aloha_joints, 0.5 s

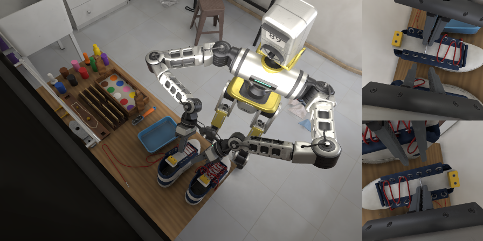R joints 73 60 -80 128 46 -69 -9, 470 -185 923, 63 14 -77, 78 -19 60, 3. L joints 101 13 -112 99 60 -35 -5, 483 -109 927, 43 -56 -71, -78 18 -60, 28. Torso joints 372. Base. Camera 823 -51 1859, -45 -19 -87, -48 88 5
[1.765, 0.230, -1.955, 1.733, 1.055, -0.609, -0.084, 0.26, 1.271, 1.051, -1.399, 2.236, 0.801, -1.208, -0.154, 0.03, 0.372, 0.000, 0.000, 0.000]

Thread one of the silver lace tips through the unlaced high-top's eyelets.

[1.731, 0.170, -1.968, 1.663, 1.026, -0.606, -0.066, 0.14, 1.262, 0.985, -1.411, 2.199, 0.768, -1.224, -0.141, 0.00, 0.373, 0.000, 0.000, 0.000]
